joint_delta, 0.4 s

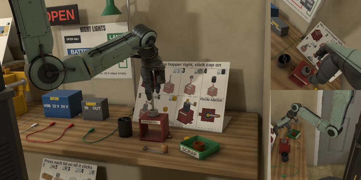R joints 22 -3 110 25 -79 -42, 516 -68 190, 1 0 -100, 93 37 1, 75, tips 19 9 148, 31 104 150, 8 103 150, -13 48 79. Torso joints 830. Camera -367 -731 494, 74 63 -25, 63 -77 -8

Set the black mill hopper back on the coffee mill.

R468484529496488509500t500500500i500499500m500500500r500500500
